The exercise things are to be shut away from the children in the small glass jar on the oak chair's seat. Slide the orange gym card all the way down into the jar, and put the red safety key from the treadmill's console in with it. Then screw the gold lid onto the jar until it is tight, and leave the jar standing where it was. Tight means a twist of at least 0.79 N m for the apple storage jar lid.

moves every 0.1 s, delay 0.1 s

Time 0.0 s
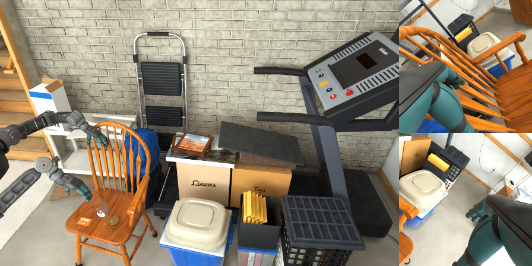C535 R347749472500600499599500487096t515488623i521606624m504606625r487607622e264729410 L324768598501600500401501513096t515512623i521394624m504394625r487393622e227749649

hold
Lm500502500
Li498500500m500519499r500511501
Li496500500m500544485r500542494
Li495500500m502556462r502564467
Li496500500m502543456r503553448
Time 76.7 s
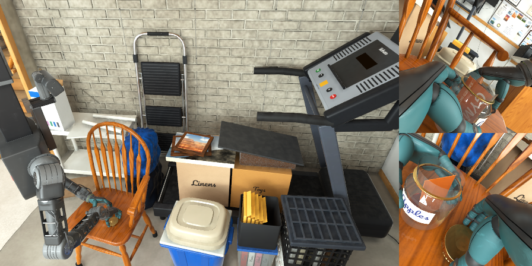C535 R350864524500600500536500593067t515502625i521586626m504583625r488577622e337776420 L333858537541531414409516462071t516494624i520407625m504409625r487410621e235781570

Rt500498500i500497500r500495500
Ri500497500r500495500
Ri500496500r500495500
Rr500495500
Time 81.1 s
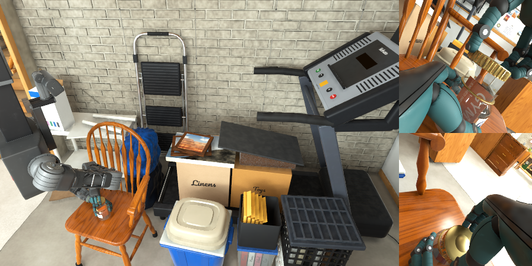C535 R331834538500600500534500406059t514504625i520578626m504578625r487572622e377754503 L333858537541531414409516462072t515494624i521407625m504409625r488410621e235781570

Rr500497499
hold
R501502498501501500500r500501500
R503504494504500501500
R505506490507500503500
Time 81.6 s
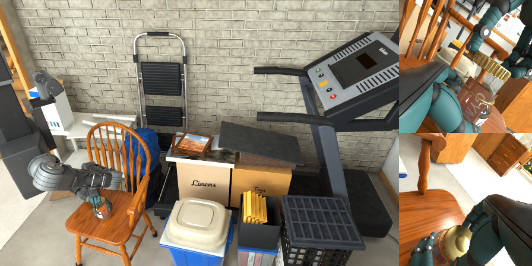C535 R331835537500600501534501406059t514504625i520578625m504578625r487571621e379754502 L333858537541531414409516462072t515494624i521407625m504409625r488410621e235781570

R506506488509500504500t504546491r500498500
R506506489508500503500e518496484
R505505491507500502500
R503506494505500502500r500502500
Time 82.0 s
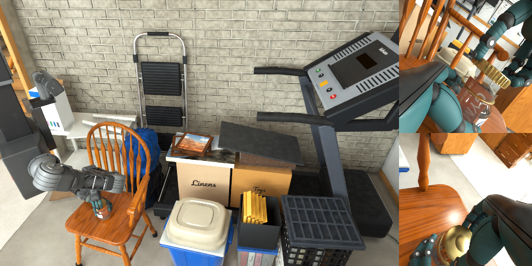C535 R334837533495599513534514407059t514504625i520578625m504578625r487570621e385753496 L333858537541531414409516462072t515494624i521407625m504409625r488410621e235781570

R501506497
R500506500
R499503503r500497499
R498501504r501495499
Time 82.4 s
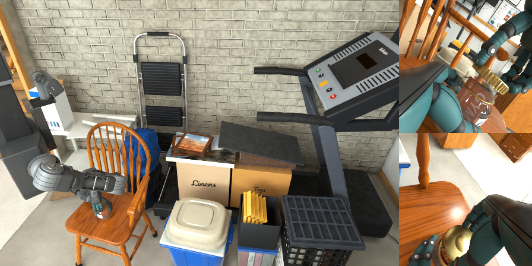C535 R334839533494599515533517407059t514504625i520578625m504578625r487572621e386753494 L333858537541531414409516462072t515494624i521407625m504409625r488410621e235781570

R498500504499500500500
R498501505496500499500r500501501
R498501504493500497500r500504501
R498502504490500496500 Lt500451487i500526499
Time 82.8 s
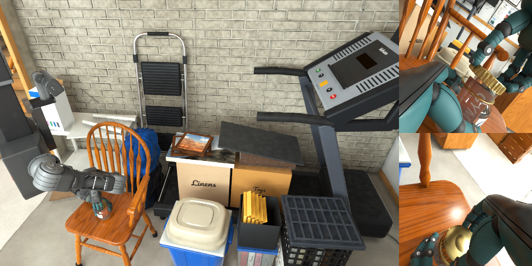C535 R333840534495599512534513407059t514504625i520578626m504578625r488570621e383754497 L333858537541531414409516462072t515494624i521407625m504409625r487410621e235781570

R499503503490500496500
R500504502492500497500r500496499
R501506499r500494499
R501506498
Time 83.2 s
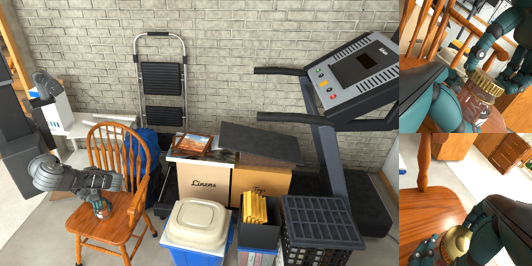C535 R333841534500600499534500406059t514504625i520578625m504578625r488570621e377755501 L333858537541531414409516462072t515494624i521407625m504409625r488410621e235781570

R501503498500500500500r500502500
R501501499r500505501
hold
Rt504546491r500498500
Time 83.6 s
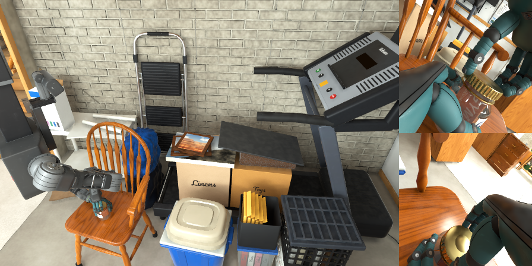C535 R333842534500600500534500406060t514504625i520578625m504578625r488573622e377756501 L333858537541531414409516462072t515494624i521407625m504409625r488410621e235781570

R501501499499502500500r500494498
R500501499499511500500
R500501499499523500500r500502500
R499501499500537500500
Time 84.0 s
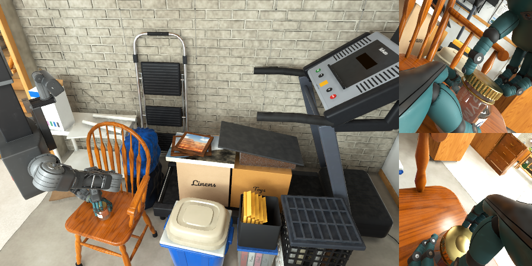C535 R333842534499600499520500402060t513504625i520578625m504578625r487569620e378757499 L333858537541531414409516462072t515494624i521407625m504409625r488410621e235781570

R499502499500548500500
R498502499500553500500t506546491m500488497r500497500
R498502500499554500500t507545491r500494499e512511465
R498502501499554500500r500496499
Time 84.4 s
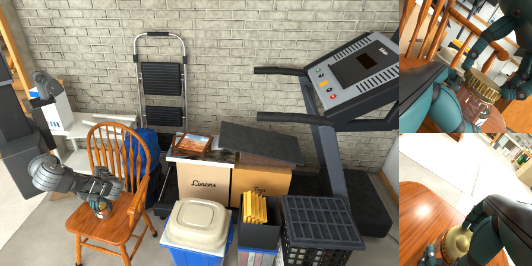C535 R332842534500600500454500411059t513504625i521578625m503578625r487570621e381762487 L333858537541531414409516462072t515494624i521407625m504409625r488410621e235781570

R499501501500554501500t507546491r500503501
R500502501500554501500
R500502502500554501500
R500502503500555500500t505545491r500499499
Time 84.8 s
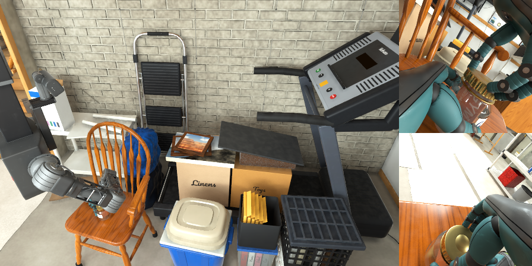C535 R331842535499600500410499456059t515504625i520579625m503578625r487572622e385766470 L333858537541531414409516462072t515494624i521407625m504409625r487410621e235781570

R501502502500555500500e502503449
R502502502500554501500t504545491r500497499
R503502502501554501500
R503502502501554500500
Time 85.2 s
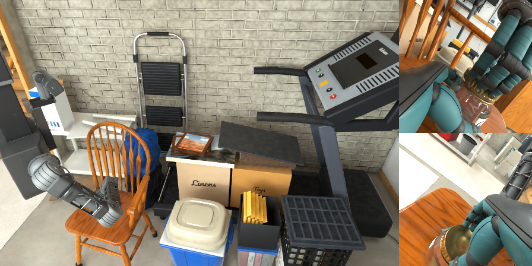C535 R331842536500600500404500528059t515504625i520579625m503578625r487570621e384767450 L333858537541531414409516462072t515494624i521407625m504409625r487410621e235781570

R503502501501554500500
R504502501501554500500t503545491i500468491r500501500e460516453
R504502500501554500500e443520454
R503503500501554500500e427521460
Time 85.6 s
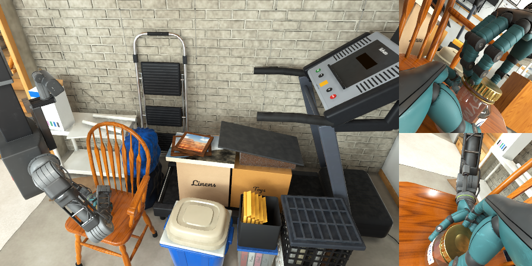C535 R331842537500600500448500585059t516504625i522579626m503578625r487570621e369773432 L333858537541531414409516462072t515494624i521407625m504409625r487410621e235781570

R503503500501554500500t502545491m501488497r500498500
R504503499501554499500
R504503498500554499500
R504504497500554499500t504545491r500502500e400500505
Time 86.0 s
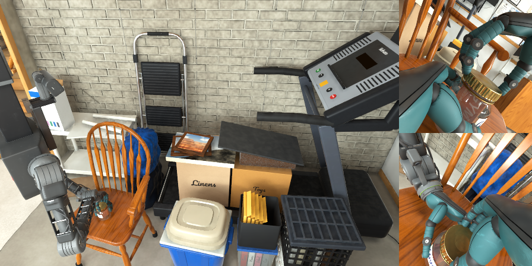C535 R332842537499600501518499598059t514504625i523578626m504578625r487570621e334778424 L333858537541531414409516462072t515494624i521407625m504408625r487410621e235781570

R504504496500553499500e424497515
R503504496500545498500e458499518
R503503496499535498500t505545491r500497500e484503517
R503503497499520498500r501495499e496503511
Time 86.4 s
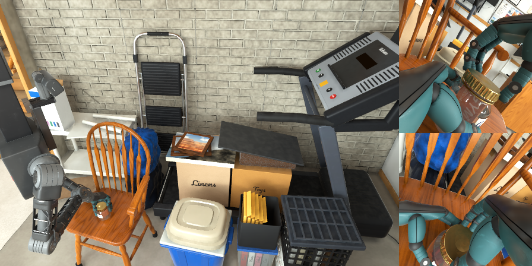C535 R333842537500600501574499567059t513504625i523578626m504578625r487572621e314778430 L333858537541531414409516462072t515494624i521407625m504408625r487410621e235781570

R503503497500509499500
Rt510545491r500503501
R502503497
hold
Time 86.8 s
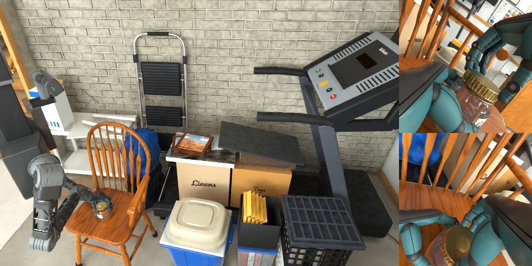C535 R333842537500600501581499558059t511504624i524578625m504578625r488572622e313778431 L333858537540531414409516463072t515494624i521407625m504408625r488410621e236781570

R502504498499507499500t511545491r500499500e500502505
R502504497499517499500e501504512
R502504497500526500500e501506517
R502504497500529500500t513546491i495469491r500501500e493504520 Lt502451487m499515498
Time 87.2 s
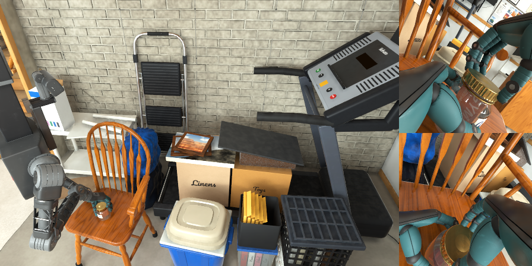C535 R333842536500600500590500543059t509504624i524578625m504578625r488571622e314780435 L333858537540531414408516463071t514494624i521407625m504408625r488410621e236781571

R502504497500524499500e488502518
R501504498499514499500t519546491r500502500
Rt521546491r500499499
hold
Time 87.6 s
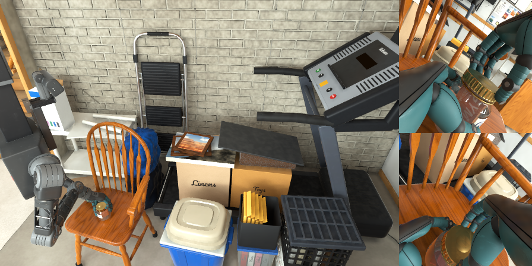C535 R334842537501600500597499525059t506504624i523577625m504578625r488572622e311780439 L333858537539531413408516464071t514494624i521407625m504408625r488410622e236781571

Rt523546491r500496499
R502504497500505500500
R502504497500512500500
R501504497500517500500t522547490r500502501 Lt503452488
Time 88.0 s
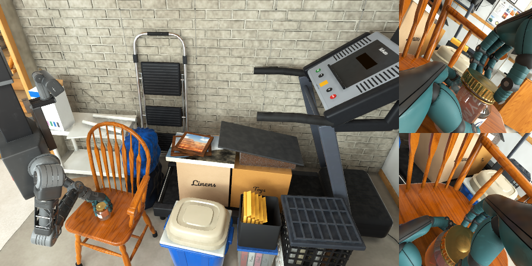C535 R334842536500600500597500524059t508504624i523577625m504578625r487569621e310780440 L333858536539531413408516464071t514494624i521407625m504408625r488410622e236781571

R501504498499515499500
R501504498t522547490r500503501
hold
hold
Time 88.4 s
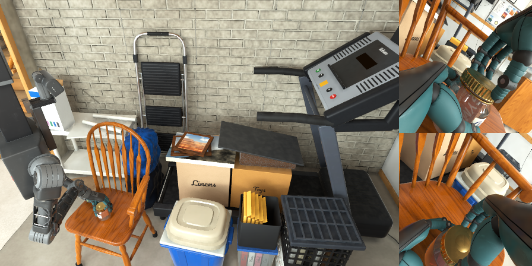C535 R334842536501600500599499512059t508504624i523577625m504578625r487572622e307780442 L333858536538531413408516465070t514493624i521407625m504408625r488410622e236781571

Rt523547490r500499499
Rt513525499i498484497m500494499r500499500 Lt501475497i500514501m500508499r500504500
Rt499500500i500499500m500501500r500500501 Lt499500500i500500501m500500501r500500501
Rt499498500i500502500m500503500r500503501 Lt500502500i500498500m500498500r500498500
R500504499500504500500t500496500i499504500m500505500r500505500 Lt500504500i500497500m500496500r500496500
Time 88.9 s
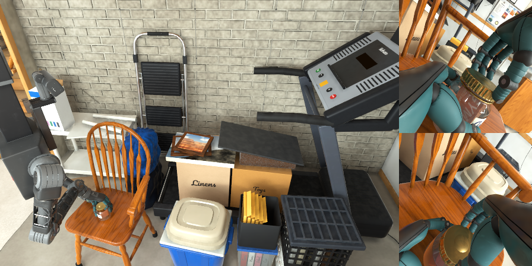C535 R334843535501600499599499511062t507501624i523579626m504578625r487572622e307780442 L333858537540531414408516464075t515496624i521404625m504407626r487409622e236781571

Rt503492500i499516500m500515501r500517499 Lt500513499i500492500m500490500r500489499
Rt506485498i499521500m500521501r500522501 Lt500522497i500491500m500486500r500486500
Rt506491499i499516500r500522500 Lt500516498i500493499m500490500
Rt504498500i499509499r500515499 Lt500507499r500494500
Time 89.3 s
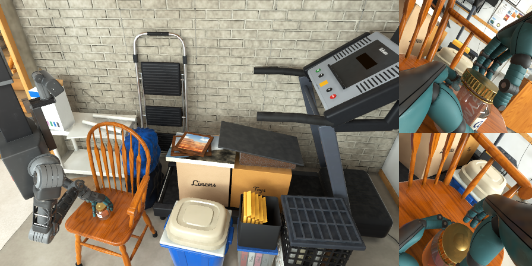C535 R334843536501600500600499508096t513489623i522599626m504600626r487597623e307780443 L333858537541531414409516462096t515515622i521394624m504394626r487394622e235781570

Rt502503502 Lt500498501
hold
Rt501502501i499500500
hold
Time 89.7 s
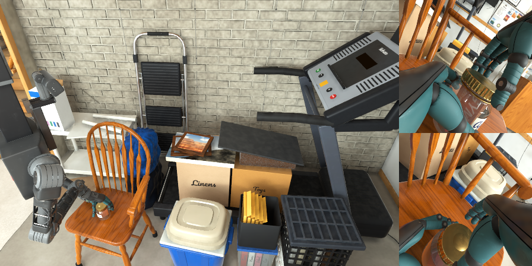C535 R334843536501600500600499508094t515492624i521601625m504601626r487602621e307780443 L333858537542531414409516462096t515513623i521394624m504394626r487393622e235781570

hold
hold
R500488500e507502498 L495498509
R501475500e513503496 L489496518
R502464498e510501493 L484494525
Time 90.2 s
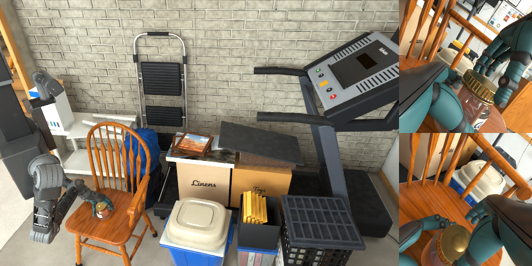C535 R334839535501600500600499508093t515492624i521601625m504601626r487602621e309780442 L331857540541531414409516462096t515513623i521394624m504394626r487393622e233780572

R502461494e502499491 L482492524
R504459484 L477486520
R508459475 L471480515
R510462471 L467476511
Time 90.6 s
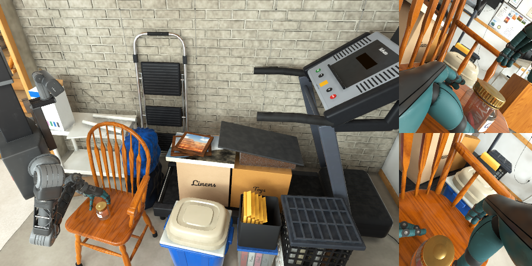C535 R337820528500600500600500508093t515492624i521601625m504601626r487602621e310779436 L320850549541531414409516462096t515513623i521394624m504394626r487393622e224775578

R510467471 L468476509
R508475477 L475480507
R506483484 L483486504
R504492492 L492492503
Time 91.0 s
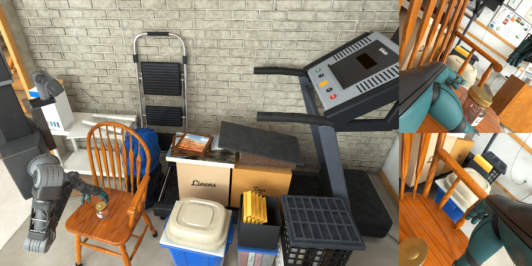C535 R339812520500600500600500508093t515492624i521601625m504601626r487602621e310776427 L312844552541531415409516462096t515513623i521394624m504394626r487393622e213767582

L497497501
hold
hold
hold
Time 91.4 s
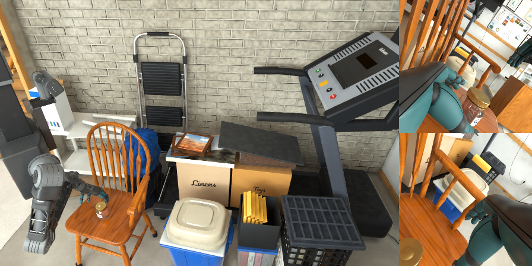C535 R340811520501600500600499508093t515492624i521601625m504601626r487602621e310776427 L311843552541531414409517462096t515513623i521394624m504394626r487393622e212766582

hold
hold
hold
hold
